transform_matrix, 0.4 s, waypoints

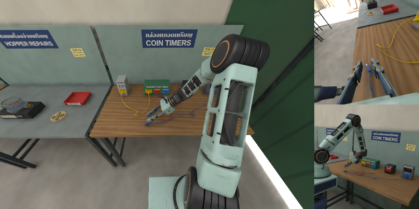R 455 175 84, -8 76 -65, 99 11 1, 32. Base. Camera 2 133 649, 71 -1 -70, -2 -100 0
matrix: -0.080 0.994 -0.076 0.455 0.645 0.110 0.757 0.175 0.760 0.012 -0.649 0.084; gripper: 0.032
base: 0.000 0.000 0.000

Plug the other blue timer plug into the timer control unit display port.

matrix: -0.068 0.995 -0.078 0.453 0.643 0.103 0.759 0.178 0.763 0.001 -0.646 0.022
